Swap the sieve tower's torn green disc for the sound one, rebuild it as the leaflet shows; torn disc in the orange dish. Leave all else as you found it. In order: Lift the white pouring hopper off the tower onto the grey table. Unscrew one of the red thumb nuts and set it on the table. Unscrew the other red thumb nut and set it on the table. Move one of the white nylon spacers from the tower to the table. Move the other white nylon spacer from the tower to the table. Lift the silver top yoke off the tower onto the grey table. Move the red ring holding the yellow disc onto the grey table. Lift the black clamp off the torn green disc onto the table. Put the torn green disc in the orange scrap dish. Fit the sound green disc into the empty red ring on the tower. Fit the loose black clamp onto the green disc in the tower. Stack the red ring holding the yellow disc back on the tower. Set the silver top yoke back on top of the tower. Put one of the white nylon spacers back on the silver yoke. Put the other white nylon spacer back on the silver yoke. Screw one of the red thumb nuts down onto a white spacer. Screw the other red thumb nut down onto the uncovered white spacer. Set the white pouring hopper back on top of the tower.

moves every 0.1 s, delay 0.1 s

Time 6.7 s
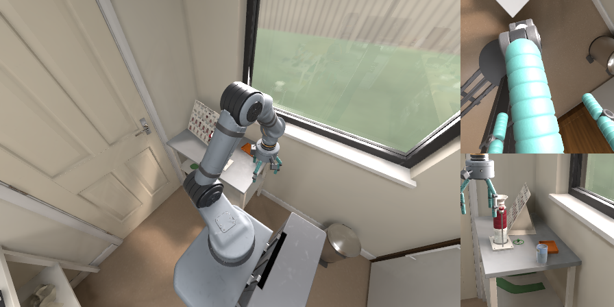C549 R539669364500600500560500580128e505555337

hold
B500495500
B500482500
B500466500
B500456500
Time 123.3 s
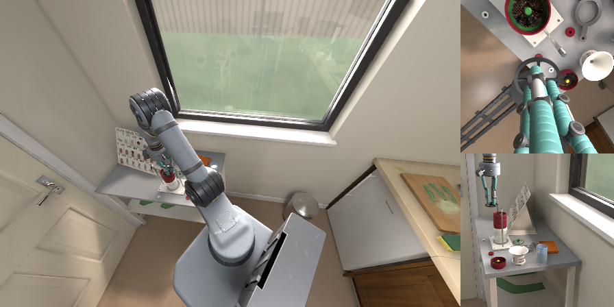C549 R414681376499600501515499599020e440563348

R527545500
R523547503
R521547505
R519548505501501500500
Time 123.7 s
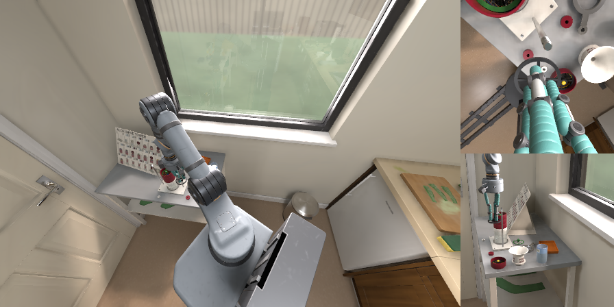C549 R427704376500600499515501599020e440575359

R517548506
R516549507
R516549508
R515548508
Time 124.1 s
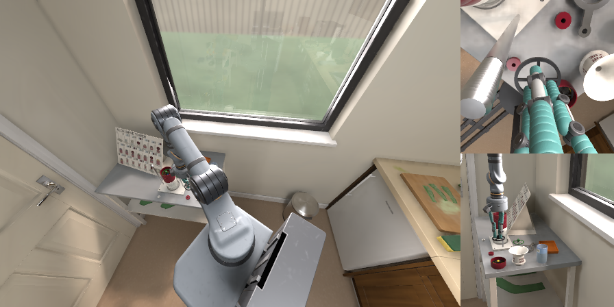C549 R433723378500600500516500599020e439588368

R512541506
R509532505
R504523503
R501517501
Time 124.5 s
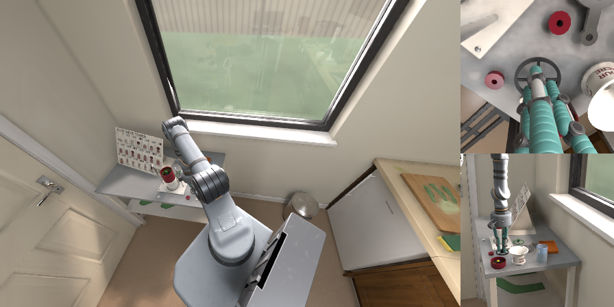C549 R438740380500600500516500599020e440606375

R500512500
R500508500
R500505500
R500503500
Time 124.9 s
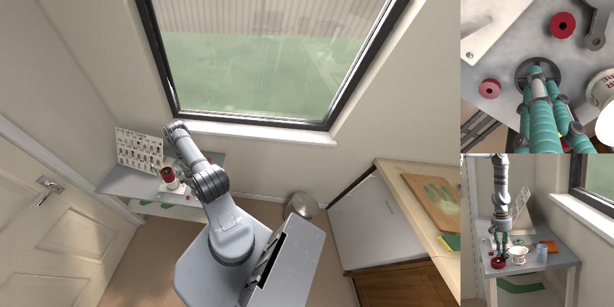C549 R438745380500600500516500599020e440611375

R500502500
hold
hold
R500502500500500499510
R500502500500500499507
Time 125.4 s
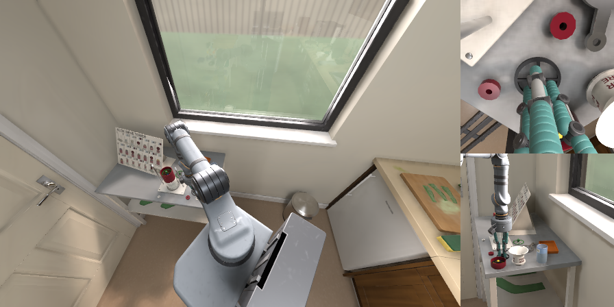C549 R438745381500600500516500599020e440612376

hold
hold
R500495499
R500488499
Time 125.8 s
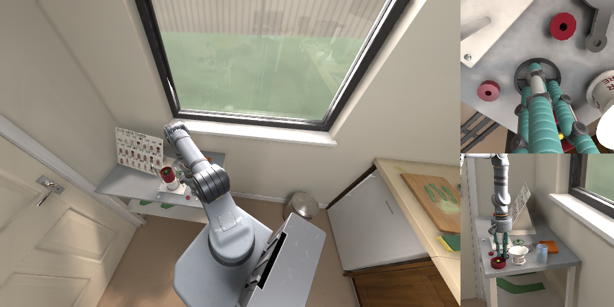C549 R438745380500600500516500599027e440613375

R498480498500500500497
R497472494
R494465489
R490459488
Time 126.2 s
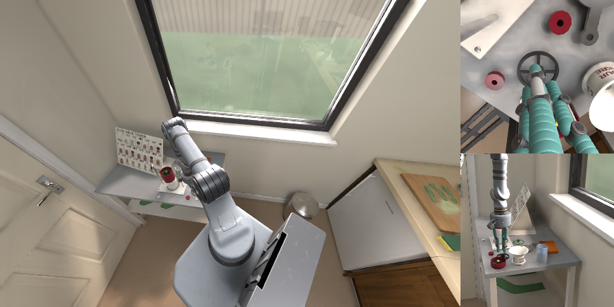C549 R437737379500600501516499599024e439604374

R485456489
R482456490499500500500
R477457493
R473459496
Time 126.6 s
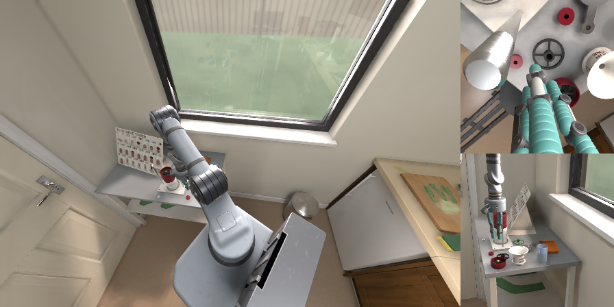C549 R431718375499600500516500599024e437586366

R469462499
R465466503
R462470508
R459474513
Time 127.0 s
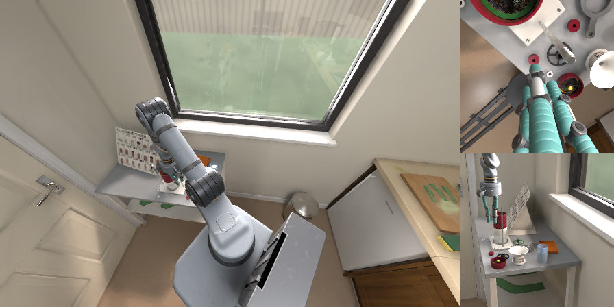C549 R418701374500600500516500599024e435574355

R459481519
R461489526
R470497529
R483505530500499501500
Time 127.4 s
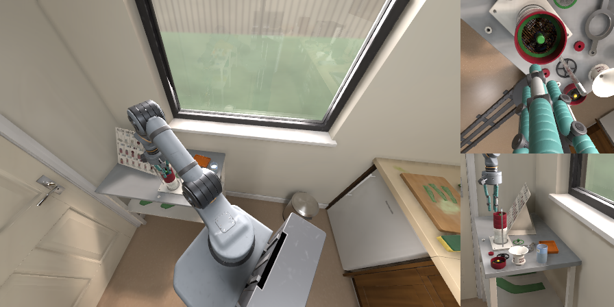C549 R401692383501600500516500599024e430577353

R494507523
hold
R500500502
hold
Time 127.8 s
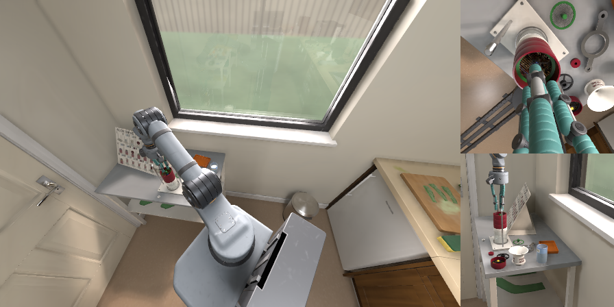C549 R397694391500600499515501599024e428584357

hold
R500513501
R500524500
R500523500
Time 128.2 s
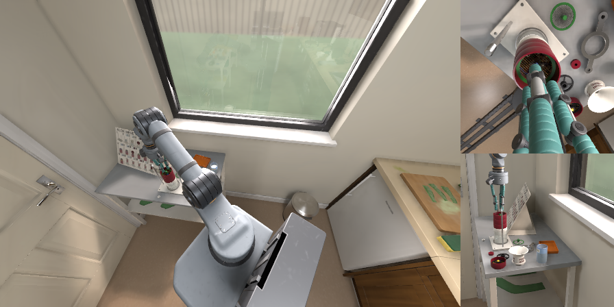C549 R397696392500600500515500599024e428585358

R499515500501500500484
R500509500
R501506500
R500503501
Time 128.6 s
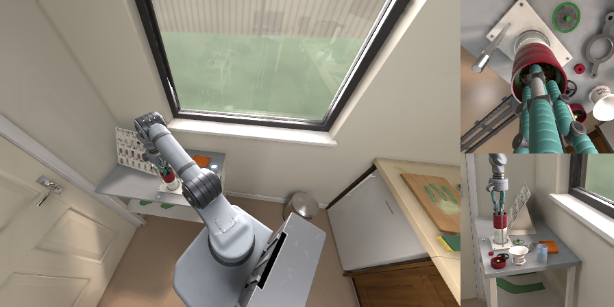C549 R397704392500600500515500599020e426590359

hold
hold
hold
R500500500500500500497
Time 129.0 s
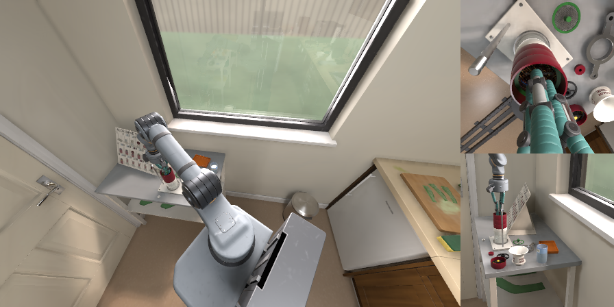C549 R397705392500600500515500599011e426591360

R500500500500500500497
R500500500500500500497
R500500500500500500497
R500500500500500500497
R500496500500500500497
R500489500500500500497
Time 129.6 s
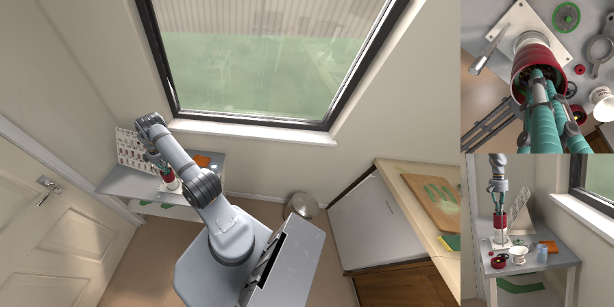C549 R397705392500600500515500599011e426591360

R500481500500500500497
R500475499499500500497
R506476505499500500497
R515484517500500500497
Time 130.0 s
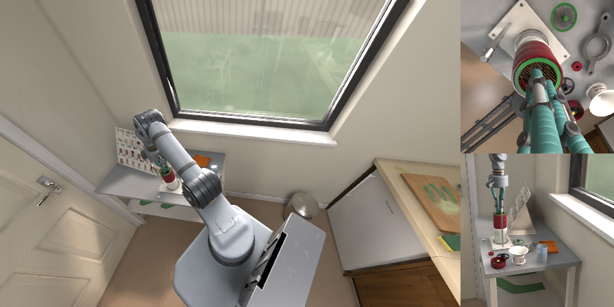C549 R397697392500600500515500599011e428586358

R525494528501501500497
R531501535503500501497
R533507538505500502497
R533514538507500503497
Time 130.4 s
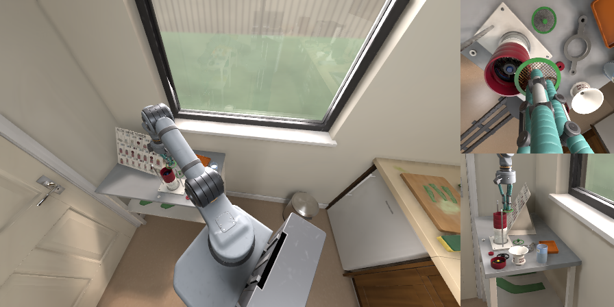C549 R408693404499600503516497599011e438584365

R531520536508500503497
R530525535508501503497
R528528534508500503497
R528530533508500503497
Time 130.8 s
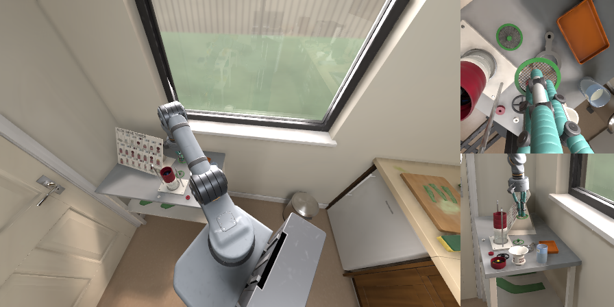C549 R421701418495599513516488598011e445587372

R527532532508500503497
R526532531508500503497
R526533530506500502497
R526534530503500501497
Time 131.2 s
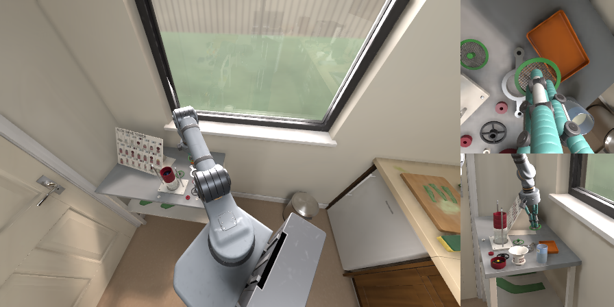C549 R433715432491597523517478596011e453598380

R524531527
R520525522
R512515515
R504506506
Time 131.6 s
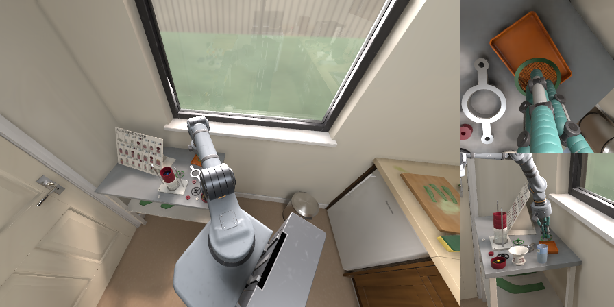C549 R444728443491596525517476596011e462614386

hold
hold
R500500500
R500508501
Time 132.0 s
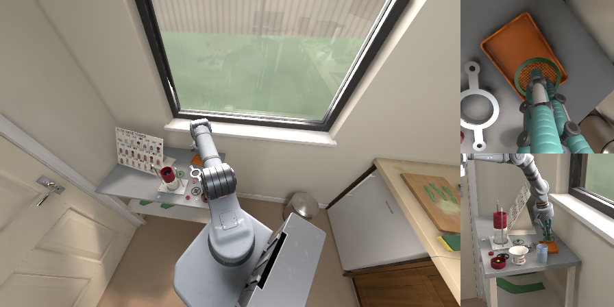C549 R445730445491596526517476596011e464616387

R500523501
R500529501
R500523501
R500515501
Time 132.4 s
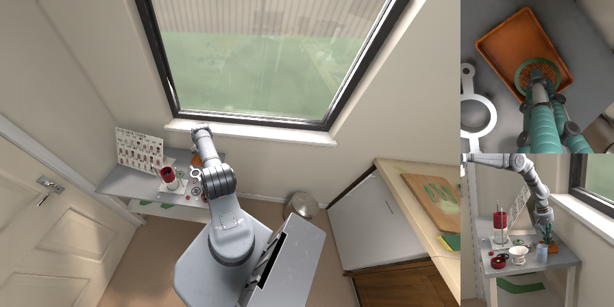C549 R445739445491596525517476596011e464627386

R500509500
R500505500
hold
R500501500
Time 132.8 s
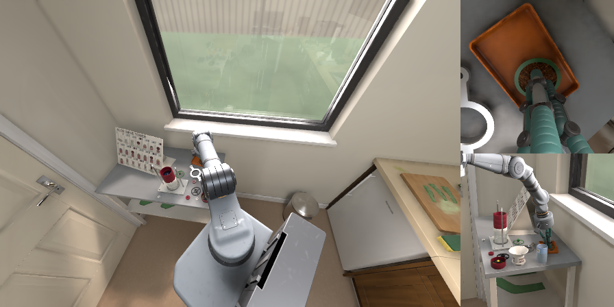C549 R445742445491596526517476596011e464631385

hold
hold
R500501500500500501510
R500501500500500501506
hold
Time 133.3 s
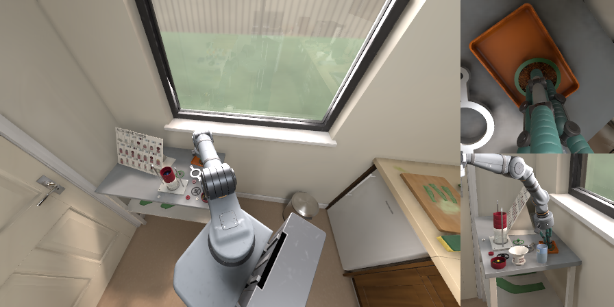C549 R445743445490596526517476596014e465630385

hold
R500494500500500500505
R500484500
R494478496500500500510
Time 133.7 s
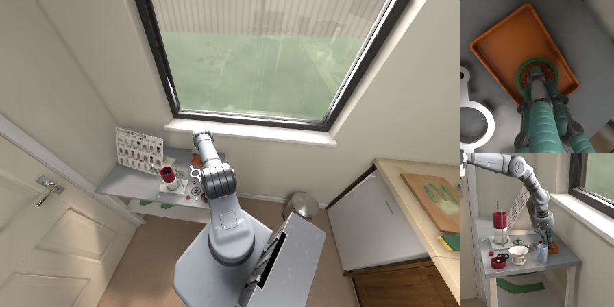C549 R445741445490596526517476596021e465629385

R483478488499499500500
R472482480498492502500
R466487476496480505500
R464491474494471508500
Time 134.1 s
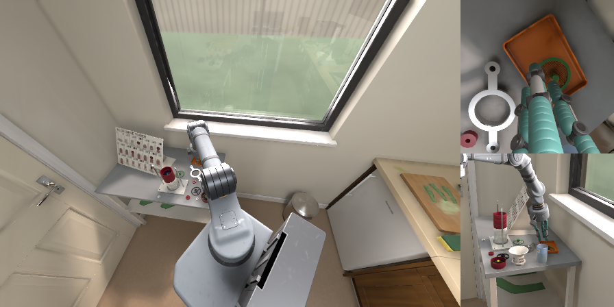C549 R437732439486596523509478597028e461618386

R460495471495465512500
R455500469497465514500
R452503468499471513500
R454504469499479511500
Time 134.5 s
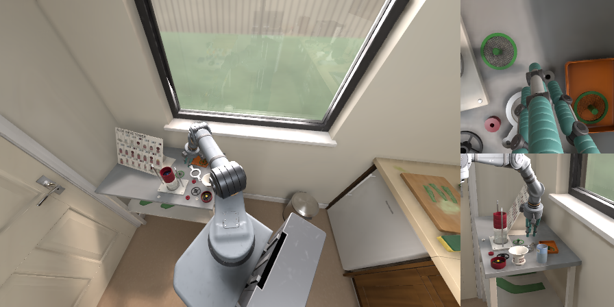C549 R418731427464593506465481592028e463620384

R463504474499489507500
R473503481500496503500
R486501490
R496500497
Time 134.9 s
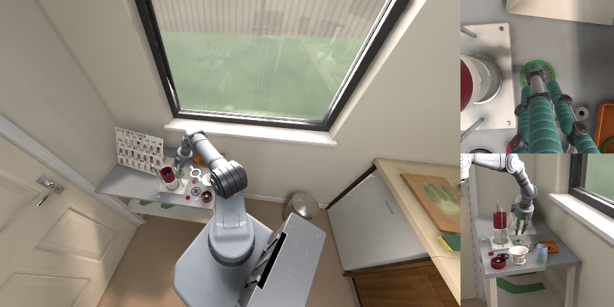C549 R404732417457590500454478586028e458625381

R500500500
hold
R500503500
R500516501
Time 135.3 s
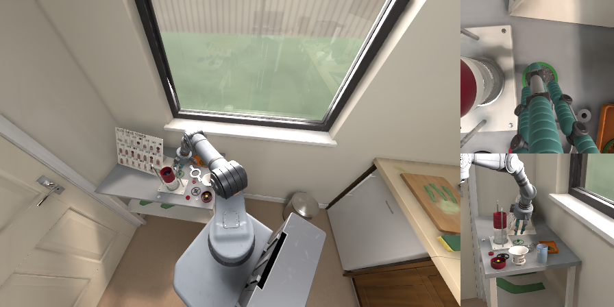C549 R403732417456590500454478586028e457625380

R501527502
R501526502
R500517501500500500480
R500510500
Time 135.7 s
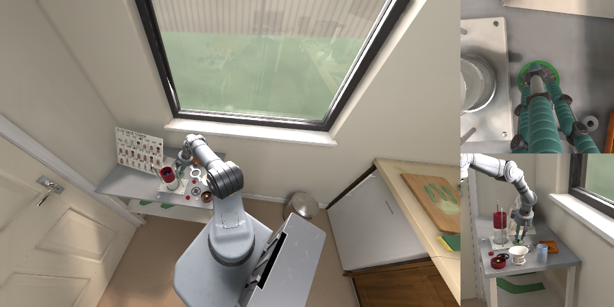C549 R404742417456590499454478586028e457635379

R500506500
hold
R500502500
hold
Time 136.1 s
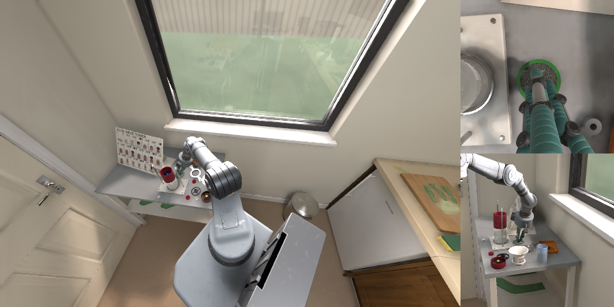C549 R403744417456590499454478586012e457639379

hold
R500492500500500500496
R500481500500499500500
R500470500500495499500
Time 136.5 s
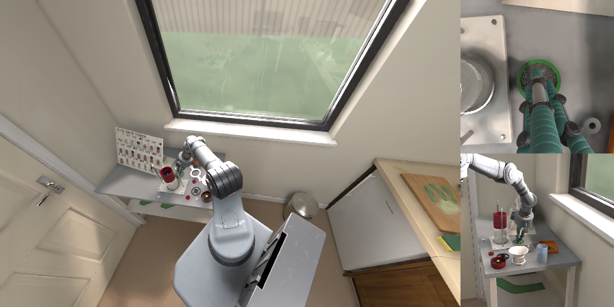C549 R404742417456590499454478586011e457637379

R501463499500490499500
R500456499500487498500
R500450498500485498500
R501447497500483498500
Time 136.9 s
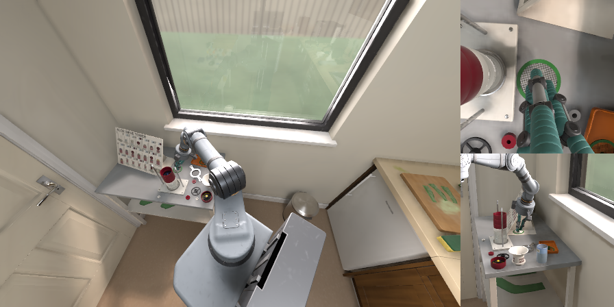C549 R404722417459591493439478576011e457619381

R501445496499483499500
R499445493499483499500
R498448490499483499500
R496449483499482500500
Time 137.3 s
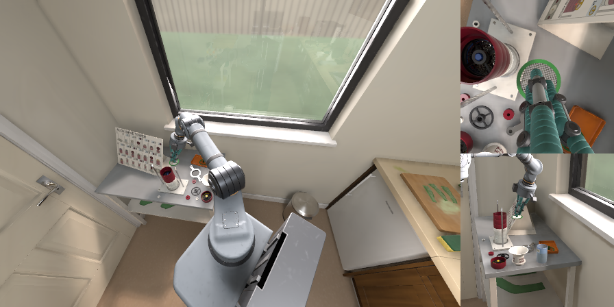C549 R403698414463591483422479558011e457605381

R494454476498483501500
R491471464498483501500
R489489456498483501500
R490505460498486501500
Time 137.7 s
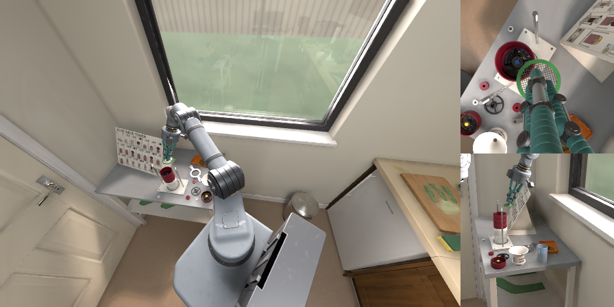C549 R400685403467591474411479540011e455597377

R492514470498490501500
R496517484499494501500
R499514495
R501508500
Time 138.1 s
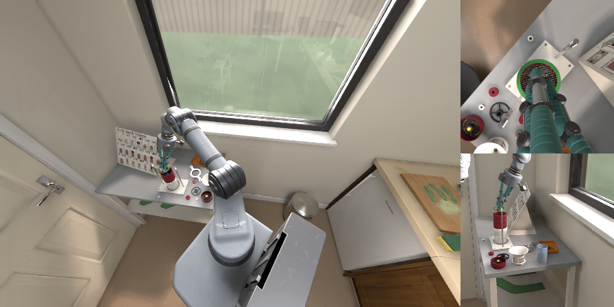C549 R397691392469590468407478528011e451596374

hold
hold
hold
R501501501
R502504502
